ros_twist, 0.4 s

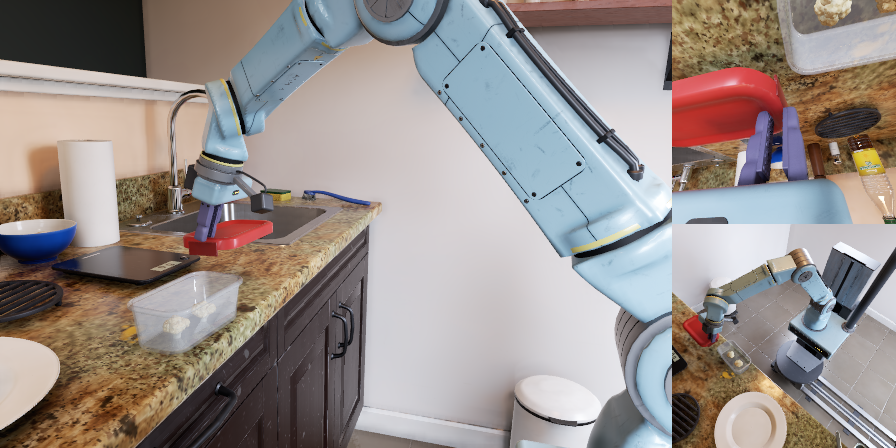R 642 -201 117, 30 0 -96, 6 100 2, 11. Camera 253 453 291, 26 -94 -21, -96 -27 2

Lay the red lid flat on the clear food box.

twist: {linear: {x: -0.056, y: 0.163, z: 0.034}, angular: {x: 0.17, y: 0.11, z: -0.09}}
gripper: {position: 0.000}
